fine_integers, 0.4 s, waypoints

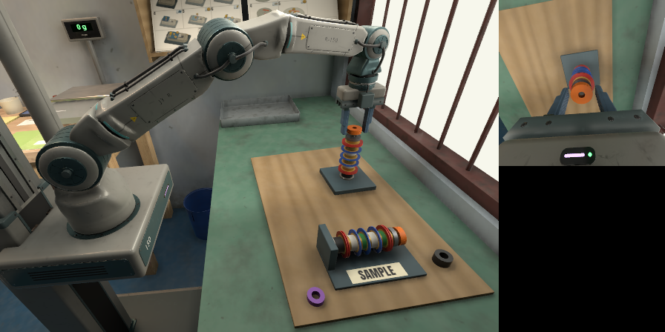R 730 165 192, 0 0 -100, 100 1 0, 50. Base. Camera 414 -494 521, 1 84 -54, 100 -6 -7
73022,16543,19220,22095,22318,84,5042,0,0,0

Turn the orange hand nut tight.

72992,16571,19217,11244,29299,108,5042,1,1,2
